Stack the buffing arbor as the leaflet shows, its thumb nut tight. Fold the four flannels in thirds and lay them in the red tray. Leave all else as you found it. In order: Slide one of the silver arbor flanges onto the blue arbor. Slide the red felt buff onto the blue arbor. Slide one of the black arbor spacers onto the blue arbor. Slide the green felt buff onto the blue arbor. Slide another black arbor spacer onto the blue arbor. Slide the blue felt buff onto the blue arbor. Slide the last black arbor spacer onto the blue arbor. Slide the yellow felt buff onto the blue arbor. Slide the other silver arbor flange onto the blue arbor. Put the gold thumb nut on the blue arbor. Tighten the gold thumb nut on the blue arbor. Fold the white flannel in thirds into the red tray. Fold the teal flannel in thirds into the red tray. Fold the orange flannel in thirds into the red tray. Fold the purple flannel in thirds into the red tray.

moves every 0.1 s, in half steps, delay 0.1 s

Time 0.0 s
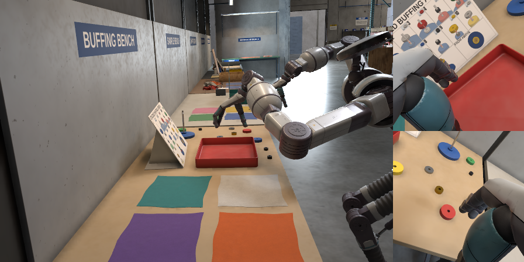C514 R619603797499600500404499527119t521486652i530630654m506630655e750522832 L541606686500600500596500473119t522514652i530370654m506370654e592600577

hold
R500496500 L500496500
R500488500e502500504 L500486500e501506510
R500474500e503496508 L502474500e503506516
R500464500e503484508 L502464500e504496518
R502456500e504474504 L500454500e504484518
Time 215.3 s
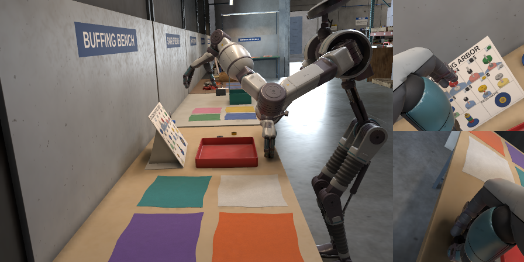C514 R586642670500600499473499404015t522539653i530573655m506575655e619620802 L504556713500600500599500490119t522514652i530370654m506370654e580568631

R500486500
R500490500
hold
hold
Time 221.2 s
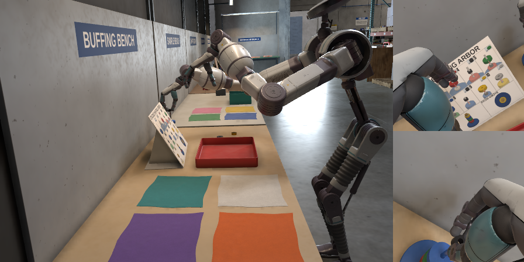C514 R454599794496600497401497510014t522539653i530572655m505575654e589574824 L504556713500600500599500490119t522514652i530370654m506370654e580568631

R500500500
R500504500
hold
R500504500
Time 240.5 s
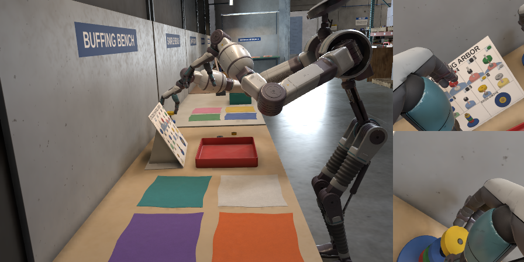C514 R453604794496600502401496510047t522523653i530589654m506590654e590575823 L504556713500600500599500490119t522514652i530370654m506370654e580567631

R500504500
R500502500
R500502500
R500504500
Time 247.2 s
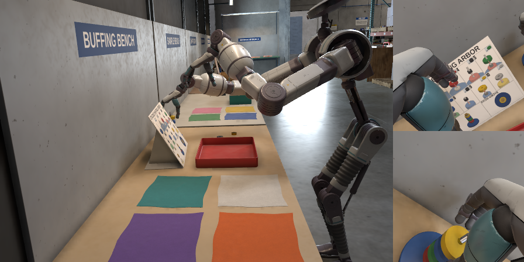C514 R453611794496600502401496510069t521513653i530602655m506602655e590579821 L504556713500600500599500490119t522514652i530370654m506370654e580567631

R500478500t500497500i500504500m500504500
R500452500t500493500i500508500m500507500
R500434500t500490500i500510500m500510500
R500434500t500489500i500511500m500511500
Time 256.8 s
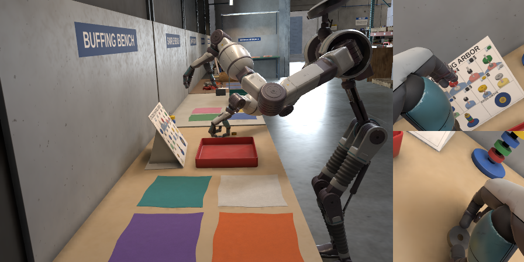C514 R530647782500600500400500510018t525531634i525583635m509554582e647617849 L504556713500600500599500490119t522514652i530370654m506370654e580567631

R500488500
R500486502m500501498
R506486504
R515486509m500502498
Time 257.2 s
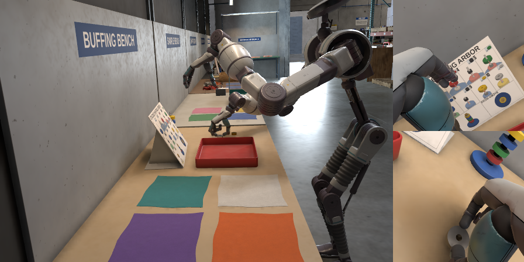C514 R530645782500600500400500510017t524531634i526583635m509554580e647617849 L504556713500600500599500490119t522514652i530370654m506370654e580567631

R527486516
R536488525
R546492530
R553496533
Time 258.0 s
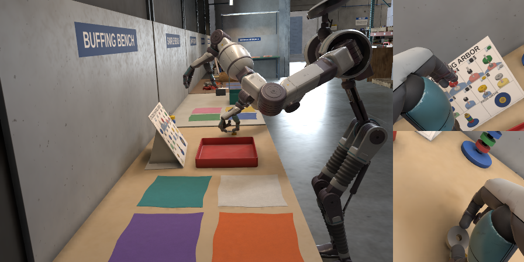C514 R549643794499600500400499510018t524531634i526583635m509556578e664612863 L504556713500600500599500490119t522514652i530370654m506370654e580568631

R532502521
R523502514
R511504507
R504506502
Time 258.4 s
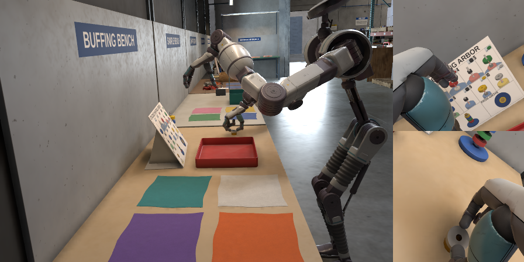C514 R554643797500600500400500509018t524531634i526583635m509556578e669610867 L504556713500600500599500490119t522514652i530370654m506370654e580567631

R500508500
R500506500
hold
Rt500506497i501493497
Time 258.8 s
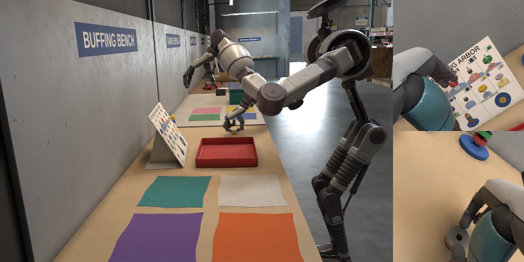C514 R554644797500600500400500510018t524531634i525583635m509556578e669610867 L504556713500600500599500490119t522514652i530370654m506370654e580567631

Rt500502499i500497499
R500504500t500499500i500499500
Ri500501500
Rt500498501
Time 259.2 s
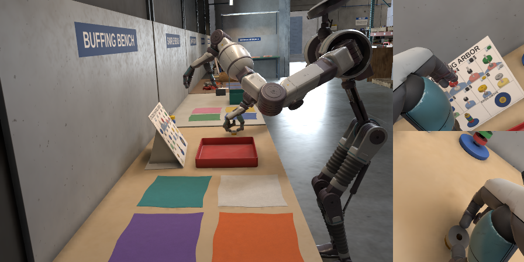C514 R554644798500600500400500510019t524531633i525584636m509556578e669610867 L504556713500600500599500490119t522514652i530370654m506370654e580567631

Rt500498501i500502500
Rt500496501i499503500
Rt500493500i499508500m500499504
Rt500494500m500498508
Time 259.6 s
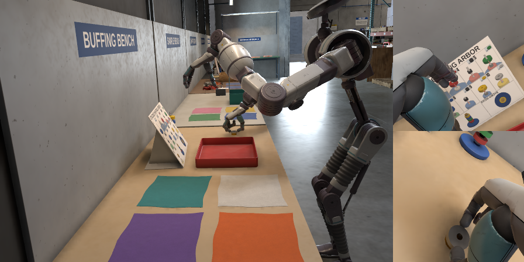C514 R554644798500600500400500510026t524526634i525588636m509556579e670610867 L504556713500600500599500490119t522514652i530370654m506370654e580567631

Rt500497499m500498509
Rm500500509
Ri500500499
Rm500501504
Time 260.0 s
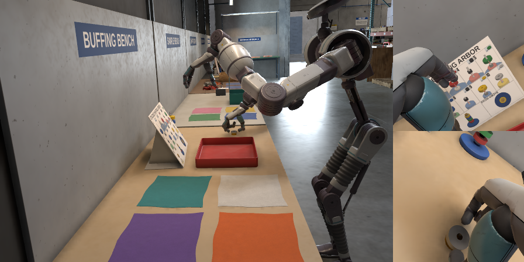C514 R554644798500600500400500510030t524523633i524593636m509554590e670610867 L504556713500600500599500490119t522514652i530370654m506370654e580567631

hold
hold
R500494500
R500488500
R500478500
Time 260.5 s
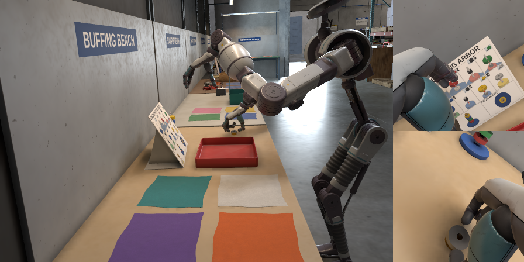C514 R554644797500600500400500510030t524523633i524593635m509555592e669610867 L504556713500600500599500490119t522514652i530370654m506370654e580567631

R500474498m500500501
R498470496
R499474494
R501478492
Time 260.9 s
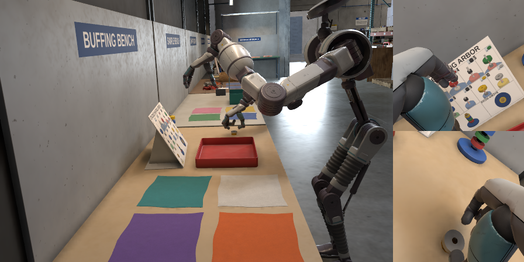C514 R554638797500600500400500510030t524523633i524593635m509555593e667609867 L504556713500600500599500490119t522514652i530370654m506370654e580567631

R501484492
hold
R498498498
hold
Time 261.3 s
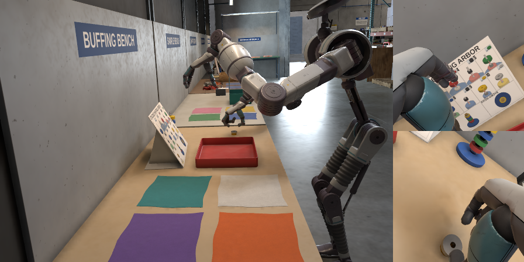C514 R554635796500600500400500510030t524523633i524593635m509555593e666609867 L504556713500600500599500490119t522514652i530370654m506370654e580567631

hold
Ri500500501
Rt501498504i500504507m499500505
Rt501489515i500515517m498506527
Rt500475519i502528517m497534552
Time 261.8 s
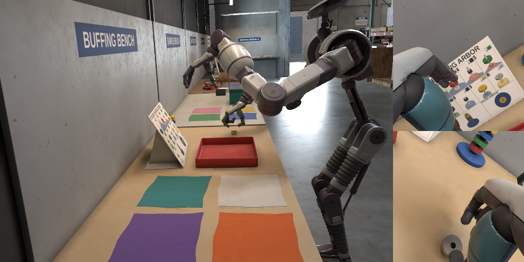C514 R554635796500600500400500510037t525520640i524600644m507555603e666610867 L504556713500600500599500490119t522514652i530370654m506370654e580567631

Rt498468513i504526510m499565552
Ri503516502m501560531
Rt498489499i503507500m499537507
Rt498496499i502504500m499519500
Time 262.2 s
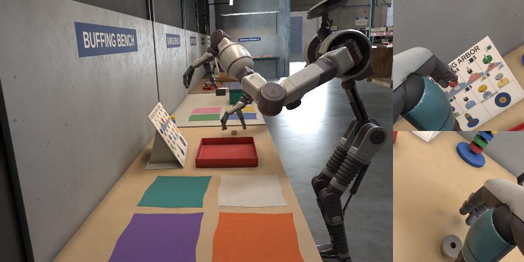C514 R554635796500600500400500510115t523489653i528628654m507620655e666610867 L504556713500600500599500490119t522514652i530370654m506370654e580567631

hold
hold
Rt500501500i501496501m500497500
R500502500t500504501i500492501m500493500
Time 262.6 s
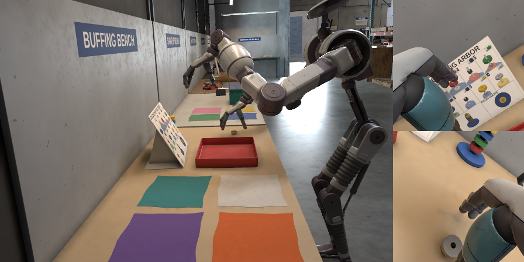C514 R554635796500600500400500510119t521487652i529629653m506630655e666610867 L504556713500600500599500490119t522514652i530370654m506370654e580567631

R500504500t500508501i500489501m500490500
R500506500t500510501i500490500m500490500
R500508500t500511500i500490500m500489500
R500508500t500510500i500490500m500489500
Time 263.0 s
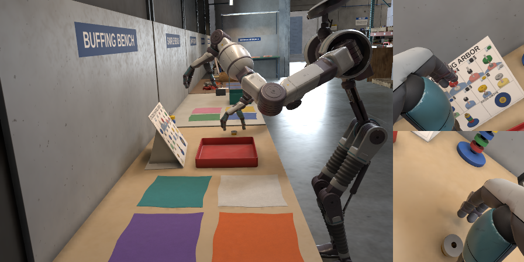C514 R554637796500600500400500510097t522498653i530614655m506616655e666610867 L504556713500600500599500490119t522514652i530370654m506370654e580567631

R500508500t500510500i500490500m500489500
R500508500t500510500i500490500m500489500
R502508500t500511500i500489500m500489500
R500508500t500511500i500495500m500495500
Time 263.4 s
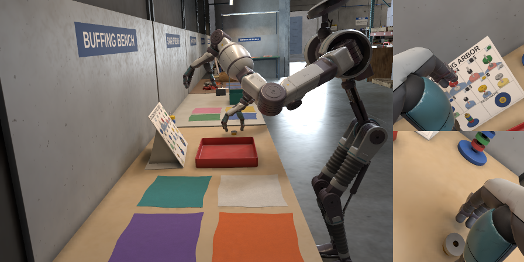C514 R554638796500600500400500510070t522511653i530601655m506602655e667610866 L504556713500600500599500490119t522514652i530370654m506370654e580567631

R500508500t500509500i500495500m500495500
R500508500t500503500
R500508500t500498500i500499500m500499500
R500508500t500503500i500497500m500498500
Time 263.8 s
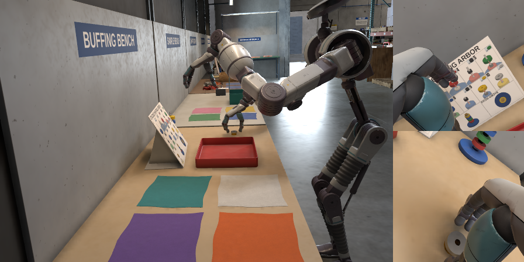C514 R554640796500600500400500510059t522518653i530597655m506597655e667611866 L504556713500600500599500490119t522514652i530370654m506370654e580567631

R500508500t500501500i500499500m500499500
R500508500t500502500i500498500
Ri500501500
R500504500
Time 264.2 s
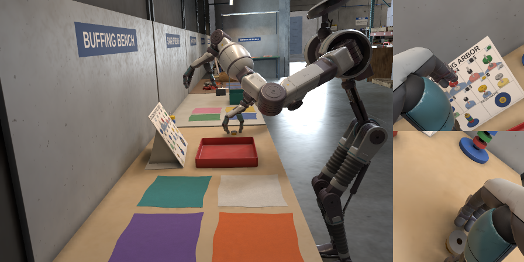C514 R554641796500600500400500510056t522519653i529595655m506596655e668611866 L504556713500600500599500490119t522514652i530370654m506370654e580567631

hold
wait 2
Rt500502500i500498500m500498500
Rt500505500i500494500m500494500
Rt500508500i500491500m500491500
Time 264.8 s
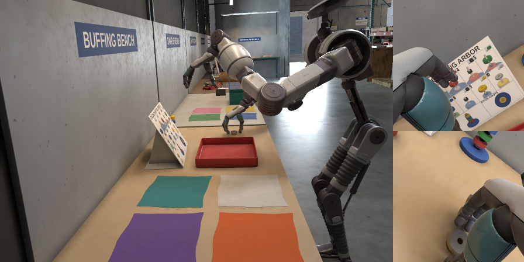C514 R554642796500600500400500510053t522521653i529594655m506594655e668611866 L504556713500600500599500490119t522514652i530370654m506370654e580567631

Rt500510500i500490500m500490500
Rt500511500i500490500m500489500
Rt500510500i500494500m500494500
Rt500498500i500499500m500494500
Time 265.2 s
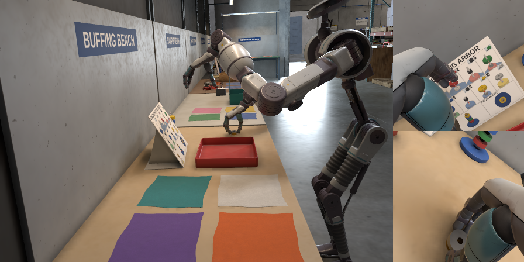C514 R554642796500600500400500510033t522530654i530584655m506583655e668611866 L504556713500600500599500490119t522514652i530370654m506370654e580567631

Rt500504499i500496499m500499499
Rt500509497i500493498m500497498
Rt501513497i500492498
hold
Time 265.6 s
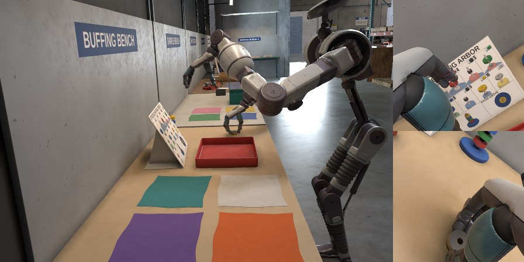C514 R554642796500600500400500510032t522531653i530583655m506582654e668611866 L504556713500600500599500490119t522514652i530370654m506370654e580567631

Rt501512498i500492498m500496499
hold
hold
R500496500
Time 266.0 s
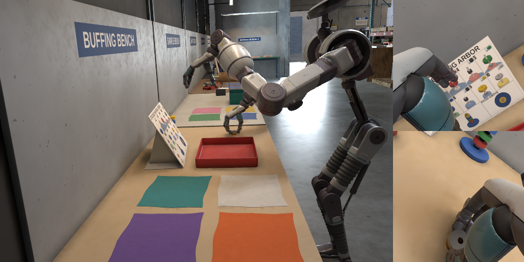C514 R554642796500600500400500510031t522531653i530582655m505582655e668611866 L504556713500600500599500490119t522514652i530370654m506370654e580567631

R500494500
R500490500
R500486500
R500482500
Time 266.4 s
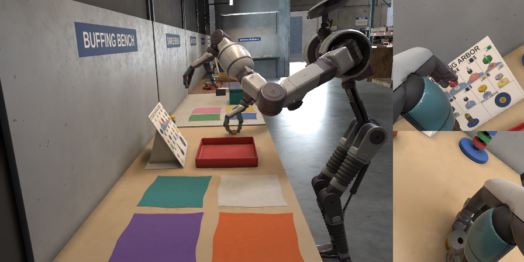C514 R554640796500600500400500510031t522531653i530582655m505582655e668611866 L504556713500600500599500490119t522514652i530370654m506370654e580567631

R500484500e493492507
R500490500
hold
R500498500t500513497i499491498m501495498
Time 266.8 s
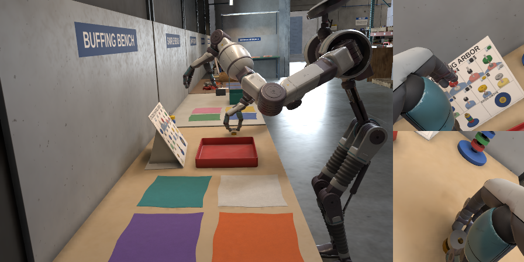C514 R554638796500600500400500510031t522531653i530582655m505582655e666610867 L504556713500600500599500490119t522514652i530370654m506370654e580568631

hold
R500496500
R500486500t501513497
R498472500
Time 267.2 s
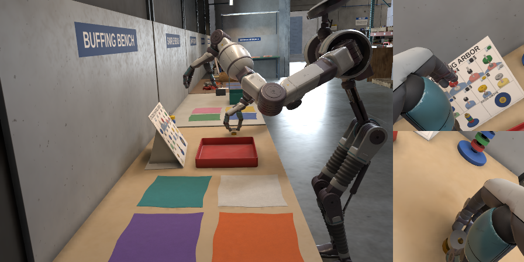C514 R554637796500600500400500510031t522531653i530582655m506582654e666610867 L504556713500600500599500490119t522514652i530370654m506370654e580568631

R496452500
R494434499
R492418499
R490410499
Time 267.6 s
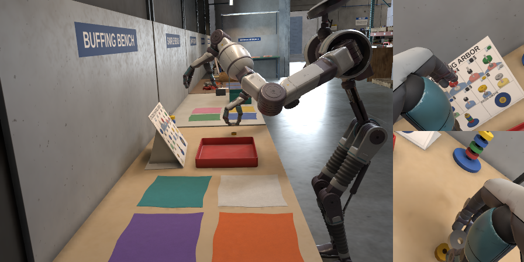C514 R553626796500600500400500510031t522531653i530582655m506582654e663608867 L504556713500600500599500490119t522514652i530370654m506370654e580567631

R480408500e444474499
R466414499500500500500e434474494
R446426499
R432442498
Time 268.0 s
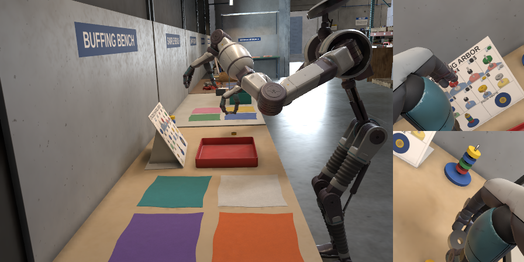C514 R548608796499600499400499510031t522531653i530582655m506582654e652603867 L505556713500600500600500490119t522514652i530370654m506370654e580567631

R416456499
R410472498
R406484498
R406488498
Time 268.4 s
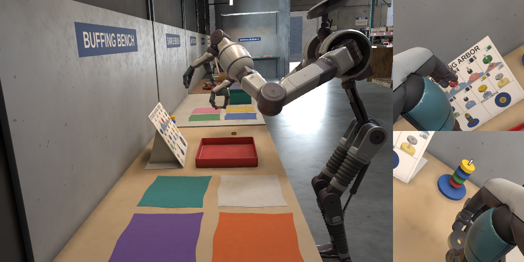C514 R529600795500600499400501509031t522531653i530582655m506582654e632599859 L504556713500600500600500490119t522514652i530370654m506370654e580567631

R406488498
R406488500
R404488500e445474467
R404490500e445472467
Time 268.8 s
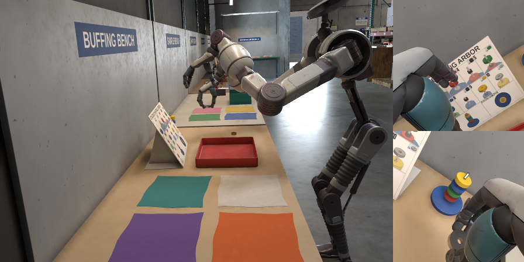C514 R509597795501600499400501509031t522531653i530582655m506582654e620595851 L504556713500600500600500490119t522514652i530370654m506370654e580567631

R404488498e445472463
R406492498500500504500e447474461
R404490500
R406494500
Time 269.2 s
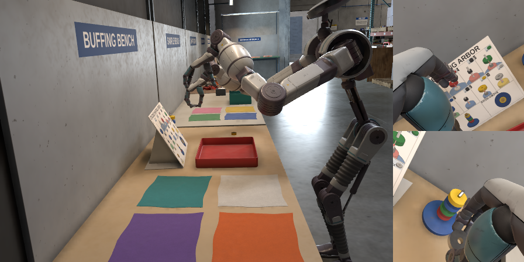C514 R492595795500600499400500509031t522531653i530582655m506582654e610590845 L504556713500600500600500490119t522514652i530370654m506370654e580567631

R406496498
R404498498
R404502500
R406506500
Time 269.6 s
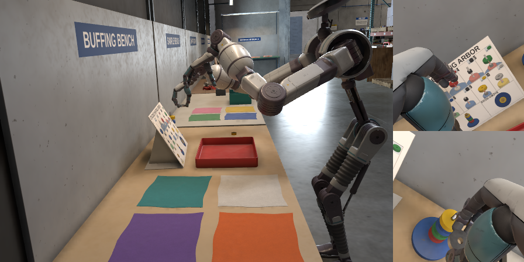C514 R469594794500600499400500509031t522531653i530582655m506582654e596580832 L504556713500600500600500490119t522514652i530370654m506370654e580567631

R416512499
R430516498
R454520500
R478520502
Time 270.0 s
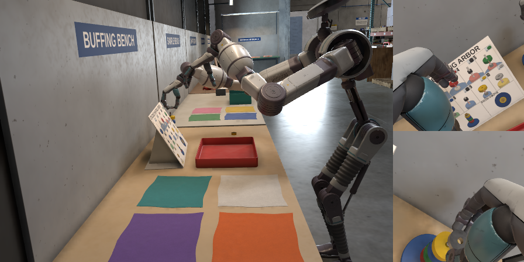C514 R455596794500600499400500509031t522531653i530582655m506582654e588572822 L504556713500600500600500490119t522514652i530370654m506370654e580567631

R494518503
R500514502
R500508502
hold
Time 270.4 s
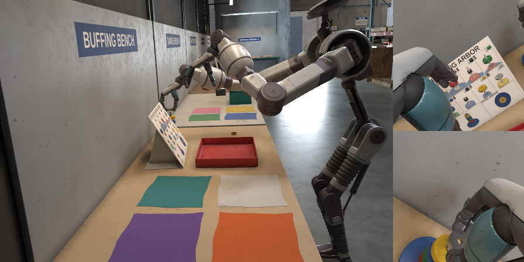C514 R454599794499600499400499509031t522531653i530582655m506582654e588573822 L504556713500600500599500490119t522514652i530370654m506370654e580567631

hold
hold
R500500500
R500504500
R502508500
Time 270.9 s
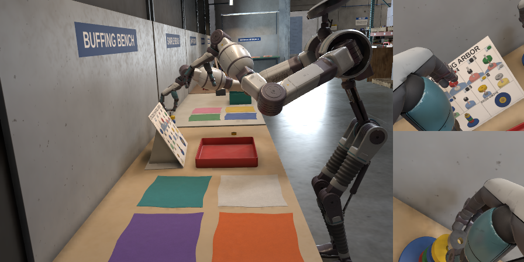C514 R454600794499600499400499509031t522531653i530582655m506582654e588573822 L504556713500600500599500490119t522514652i530370654m506370654e580567631

R502510500
R500506500
R500504500
hold
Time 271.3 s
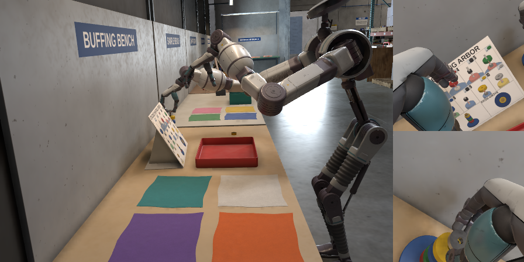C514 R454601794499600499400499509031t522531653i530582655m506582654e589574822 L504556713500600500599500490119t522514652i530370654m506370654e580567631

R500504500
hold
R500506500
R500506500
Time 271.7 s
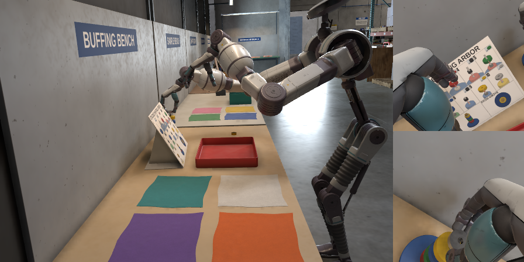C514 R454602794499600499400499509031t522531653i530582655m506582654e589574822 L504556713500600500599500490119t522514652i530370654m506370654e580567631

R500508500
R500508498
R500512498e502500504
R500512500
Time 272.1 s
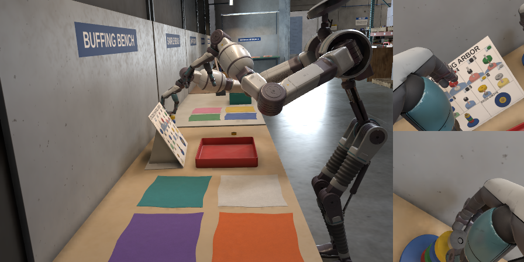C514 R454604794499600499400499509031t522531653i530582655m506582654e589575822 L504556713500600500599500490119t522514652i530370654m506370654e580567631

R500510502
R500510500
R500508498
R500506498
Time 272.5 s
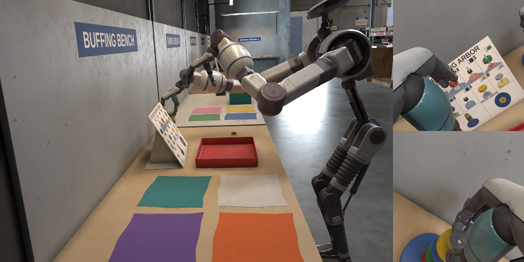C514 R454606794499600499400499509031t522531653i530582655m506582654e589575822 L504556713500600500599500490119t522514652i530370654m506370654e580567631

hold
R500502500
R500502500
R500504500
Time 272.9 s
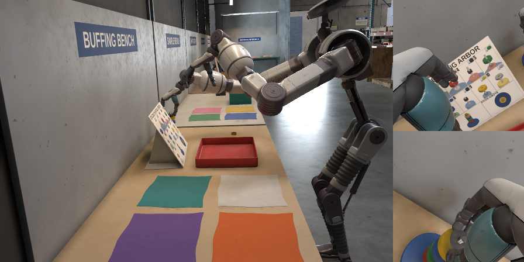C514 R454607794499600499400499509031t522531653i530582655m506582654e589576822 L504556713500600500599500490119t522514652i530370654m506370654e580567631

R502504500
R502506500
R500500500
hold
hold
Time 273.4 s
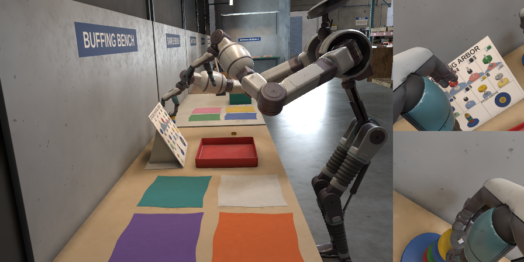C514 R454607794499600499400499509031t522531653i530582655m506582654e589576822 L505556713500600500599500490119t522514652i530370654m506370654e580568631

hold
hold
hold
R500500502
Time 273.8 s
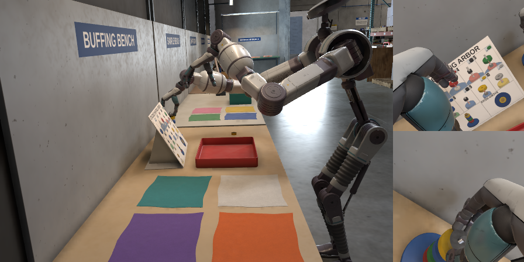C514 R454607794499600499400499509031t522531653i530582655m506582654e589576822 L504556713500600500599500490119t522514652i530370654m506370654e580567631

hold
R500500502500496500500
R500502500500484500500
R500502500500476500500
R500502500500480500500
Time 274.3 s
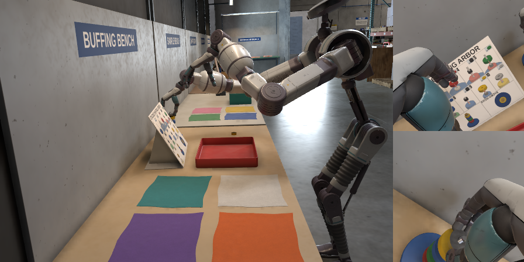C514 R454607794499600499400499502031t522531653i530582655m506582654e590575823 L504556713500600500599500490119t522514652i530370654m506370654e580567631

R500502500500488500500
R500502500500500500500
R502500500500512500500
R500500500500522500500
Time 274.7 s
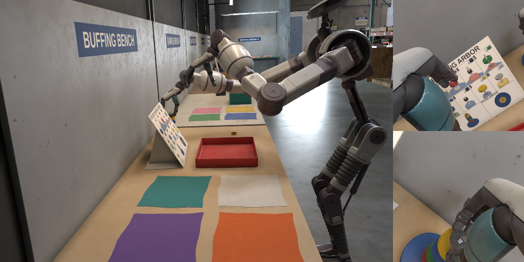C514 R454607794498600499400498497031t522531653i530582655m506582654e590576823 L504556713500600500599500490119t522514652i530370654m506370654e580567631

R498502500500528500500
R498502500500530500500
R498500500502528500500
R500500502502522500500
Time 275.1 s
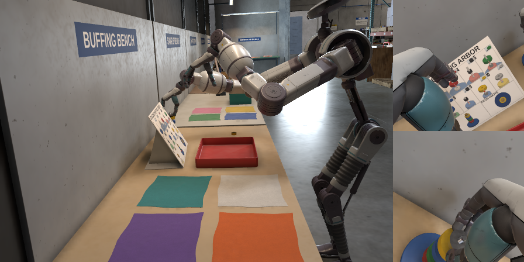C514 R454607794498600499401498517031t522531653i530582655m506582654e589576820 L505556713500600500599500490119t522514652i530370654m506370654e580567631

R500502502500512500500
R500502500500500500500
R502502500500488498500
R500502500500478498500
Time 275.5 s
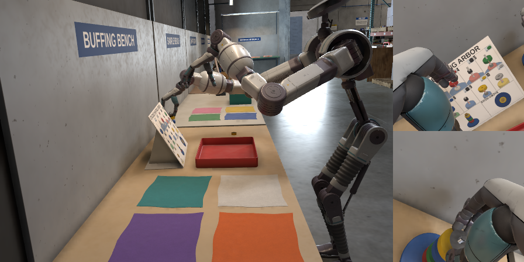C514 R454607794498600499403498523031t522531653i530582655m506582654e589577820 L504556713500600500599500490119t522514652i530370654m506370654e580567631

R500502500500476500500
hold
hold
hold
